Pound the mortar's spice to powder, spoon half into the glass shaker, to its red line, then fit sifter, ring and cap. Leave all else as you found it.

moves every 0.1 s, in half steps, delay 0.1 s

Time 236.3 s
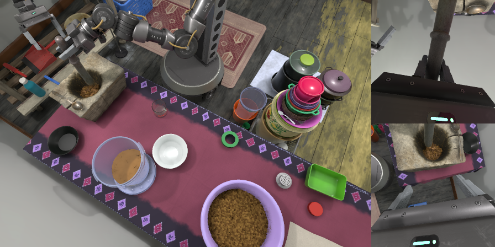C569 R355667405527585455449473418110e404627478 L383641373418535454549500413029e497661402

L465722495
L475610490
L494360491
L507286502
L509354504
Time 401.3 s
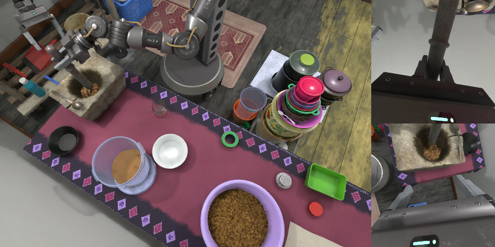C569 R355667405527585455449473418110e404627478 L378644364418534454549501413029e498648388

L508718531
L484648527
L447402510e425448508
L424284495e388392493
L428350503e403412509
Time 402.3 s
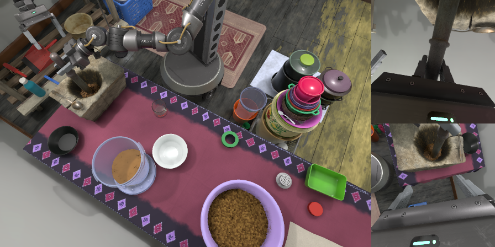C569 R354667405527585455449473418110e404627478 L371668368419535453550499413029e496653395

L514356507e477458483
L522568511e522528506
L532724502e555578527
L522654521e531554525
L490412555e457476509
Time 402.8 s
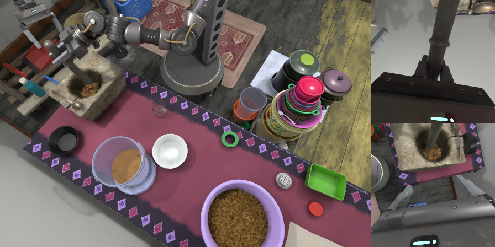C569 R355666406527585455449473418110e404627478 L376658369418535454549501413029e499652392

L459288579e412430505
L456352582
L488554539
L522706475
L545634442e553538490
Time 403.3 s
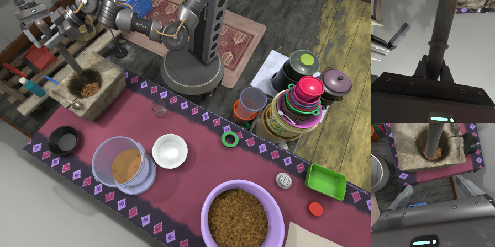C569 R355666407527585454449472419110e404627478 L369644383418534454549501413029e490648395

L528410464e503472472
L505278495503500505490e466434472
L502350508502500501490e466456490
L512560499501500498490
L523716469502500501490
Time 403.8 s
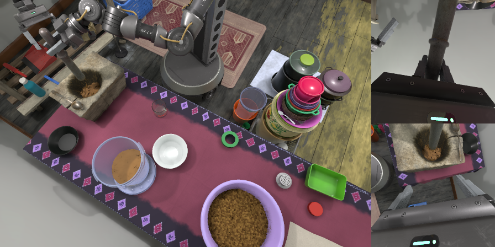C569 R355666406527585455449473418110e404627478 L374641374418534453549499413029e494647391

L531646463
L527404485e498472478
L515276510e466432468
L511336518497500503500
hold
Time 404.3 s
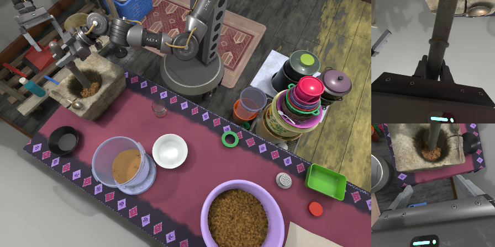C569 R354667404527585455449473418110e404627478 L377645369418535454549501413029e498648389

L503488497
hold
hold
L526492566
L544514608
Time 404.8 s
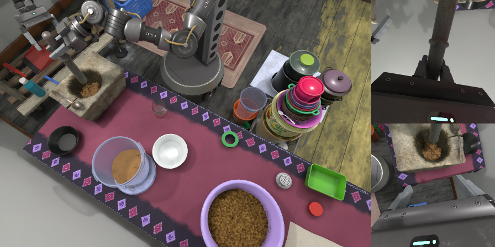C569 R355667405527585455449473418110e404627478 L378641369418535454549500413029e497647388

L528618575
L497710488e525538516
L482612449e504504499
L486380471e463456487
L490280503e448440485
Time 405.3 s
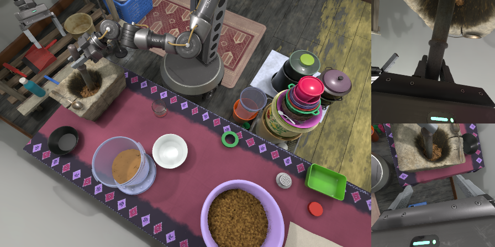C569 R355667405527585455449473418110e404627478 L380668376419534453550498413029e503654390

L502358514
L501574502
L493718473
L514666461e528538511
L546462479e530490473
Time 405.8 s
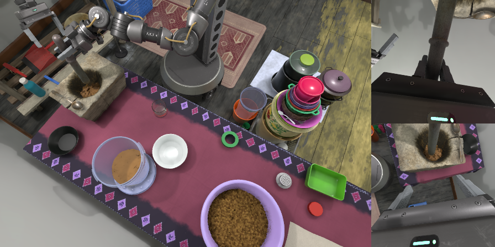C569 R356665407526585454449472418110e404627478 L377659374418534454549501413029e499651390

L569300504e522458453
L583314515e522474467
L576422515e529500486
L529564507e529520500
L475656492e507526519
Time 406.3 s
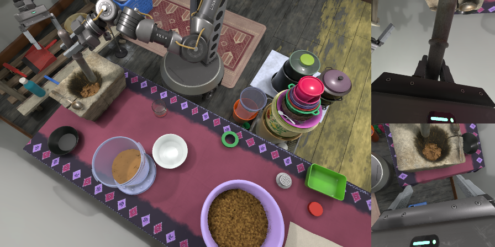C569 R355666406527585455449473418110e404628477 L391642373419535454549500413029e508650384

L445698490e479536539
L460540498e463500518
L483336513e445452490
L504278514e445438482
L504360515
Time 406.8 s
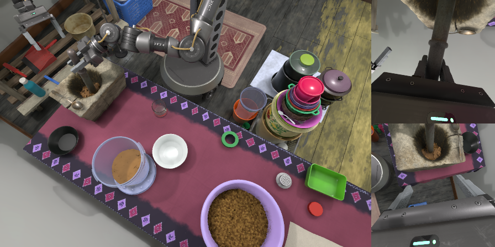C569 R354667405527585455449473418110e404627478 L383658371419535454549500413029e505651386

L490546509
L467688501501500502500
L477696483e500540531
L509508464e502488491
L537316445e501434450
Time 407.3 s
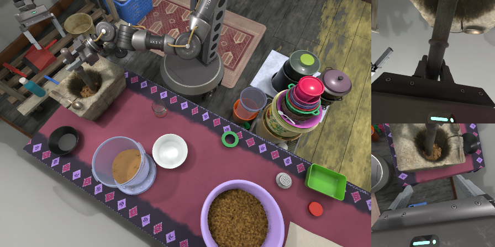C569 R354667405527585455449473418110e404627478 L378668372418534454549501413029e502654390

L552294438e507434448
L548402446498500501500
L513580486
L478704527e498566548
L473632553e480546543
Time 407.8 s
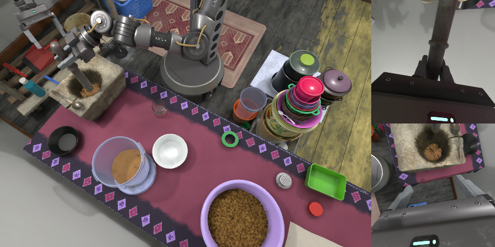C569 R355666406527585455449473418110e404627478 L386646359418534454549500413029e507646382

L492398539e463474500
L511282518e458434474
L515334517
L508524521
L484676527e508550531
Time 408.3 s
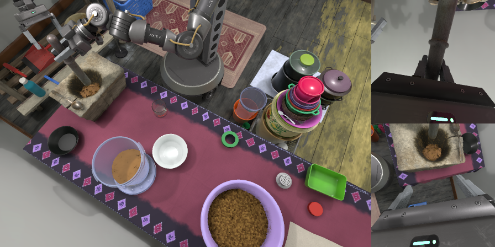C569 R355666406527585455449473418110e404627478 L383641367419535454549500413029e501646385

L476704519e499554542
L468502482e463482508
L463302446e432410477
L465292433e433400474
L481444460e460458498
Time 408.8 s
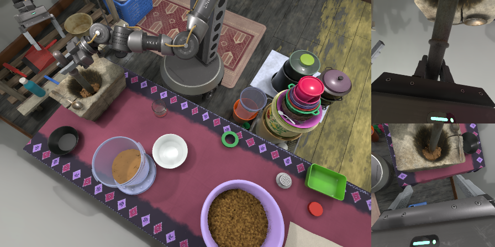C569 R354667405527585455449473418110e404627478 L375653364418534453550500413029e498646387

L504648507e510550528
L526698543e531586539
L533528547e519528507
L527312524e486450473
L520298507e477436469
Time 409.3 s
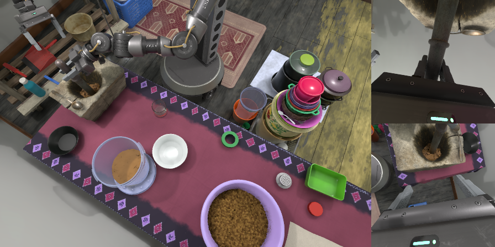C569 R354668405527585455449473418110e404627478 L375666364418536455549501413029e499651390

L521456515e497490495
L517658524e528558521
L507712527e524570537
L472536526e466502526
L432316518e403418507
